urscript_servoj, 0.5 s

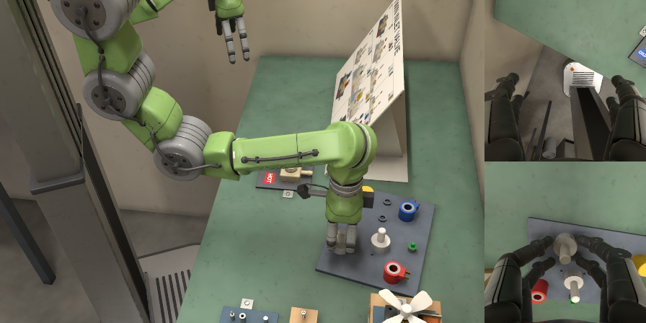R joints 27 -4 24 84 131 132 41, 425 -375 46, 0 0 -100, 45 89 0, 32, tips 18 -24 147, 18 24 147, -18 24 147, -18 -24 147. L joints 2 -55 85 85 115 154 -157, 349 205 190, 0 0 -100, 0 -100 0, 126, tips 18 74 147, 18 -74 147, -18 -74 147, -18 74 147. Torso joints 832. Base. Camera 136 -987 908, 12 72 -69, 96 -25 -9
servoj([0.4731, -0.0620, 0.4216, 1.4663, 2.2946, 2.3065, 0.7163]) # right
rq_move(191) # right
set_thumb([0.018, -0.024, 0.147]) # right
set_index([0.018, 0.024, 0.147]) # right
set_middle([-0.018, 0.024, 0.147]) # right
set_ring([-0.018, -0.024, 0.147]) # right
servoj([0.0304, -0.9683, 1.4897, 1.4871, 2.0004, 2.6905, -2.7418]) # left
rq_move(0) # left
set_thumb([0.018, 0.074, 0.147]) # left
set_index([0.018, -0.074, 0.147]) # left
set_middle([-0.018, -0.074, 0.147]) # left
set_ring([-0.018, 0.074, 0.147]) # left
set_torso([0.832])
set_base([0.000, 0.000, 0.0000])

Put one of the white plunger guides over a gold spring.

servoj([0.4738, -0.0552, 0.3822, 1.4606, 2.3452, 2.2309, 0.7569]) # right
rq_move(199) # right
set_thumb([0.018, -0.021, 0.147]) # right
set_index([0.018, 0.020, 0.147]) # right
set_middle([-0.018, 0.021, 0.147]) # right
set_ring([-0.018, -0.020, 0.147]) # right
